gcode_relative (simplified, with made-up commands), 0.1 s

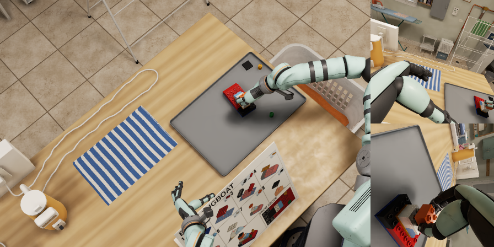R 528 -407 90, 38 -28 -88, 59 81 0, 26, tips 13 21 104, 17 59 105, 3 60 105. L 547 43 362, -15 -84 -53, -98 6 19, 81, tips 13 10 103, 18 -89 104, 3 -90 105. Base. Camera 355 363 1701, 20 -35 -92, -94 -34 -8

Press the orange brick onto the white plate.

T1 G91 G1 X0.6 Y-0.4 Z-3.4 A-0.1 B-0.2 C0.3 S11.8
